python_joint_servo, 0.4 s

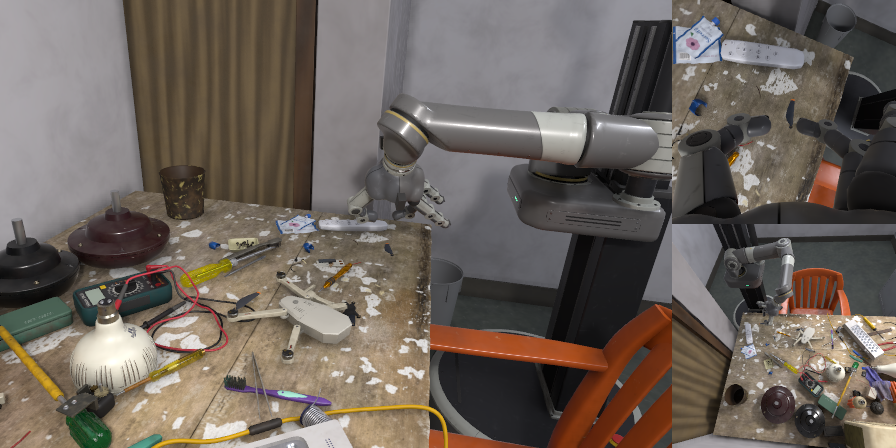R joints -100 81 -92 101 17 99 132, 460 264 86, 12 -54 -83, -95 -31 7, 31, tips 0 -28 158, 30 125 156, 0 26 160, -30 123 158. Torso joints 622. Camera 405 1232 473, 15 -91 -39, -98 -18 5
arm.servo_j([-1.745, 1.412, -1.601, 1.761, 0.301, 1.729, 2.296])
arm.gripper.move(0.031)
arm.move_thumb(0.000, -0.028, 0.158)
arm.move_index(0.030, 0.125, 0.156)
arm.move_middle(0.000, 0.026, 0.160)
arm.move_ring(-0.030, 0.123, 0.158)
torso.move(0.622)

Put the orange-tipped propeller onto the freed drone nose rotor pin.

arm.servo_j([-1.773, 1.440, -1.573, 1.791, 0.329, 1.752, 2.329])
arm.gripper.move(0.030)
arm.move_middle(0.000, 0.025, 0.160)
arm.move_ring(-0.030, 0.125, 0.157)
